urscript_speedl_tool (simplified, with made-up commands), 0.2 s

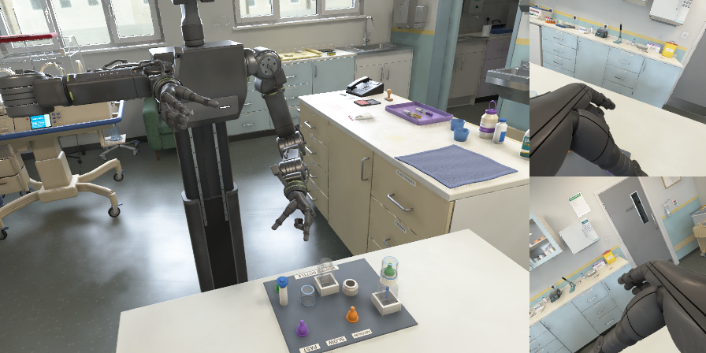R -141 187 698, 86 29 -42, -42 -7 -90, 81, tips 13 -10 103, 18 89 104, 3 90 105, -11 90 102, -24 88 86. L 27 534 762, -51 56 -66, -76 6 64, 61, tips 13 11 103, 13 -89 104, 5 -37 62, -8 -34 56, -18 -33 51. Base. Camera 780, -3 44 90, 100 7 0

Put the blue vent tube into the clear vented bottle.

right: speedl(in_tool([0.000, 0.000, 0.000, 0.00, 0.00, 0.00]), a=5)
right: rq_move(0)
right: set_thumb([0.000, 0.000, 0.000])
right: set_index([0.000, 0.000, 0.000])
right: set_middle([0.000, 0.000, 0.000])
right: set_ring([0.000, 0.000, 0.000])
right: set_little([0.000, 0.000, 0.000])
left: speedl(in_tool([-0.188, 0.064, 0.016, 0.06, -0.22, -0.21]), a=5)
left: rq_move(63)
left: set_thumb([0.000, 0.000, 0.000])
left: set_index([0.000, 0.000, 0.000])
left: set_middle([0.000, 0.000, 0.000])
left: set_ring([0.000, 0.000, 0.000])
left: set_little([0.000, 0.000, 0.000])
set_base([0.000, 0.000, 0.00])
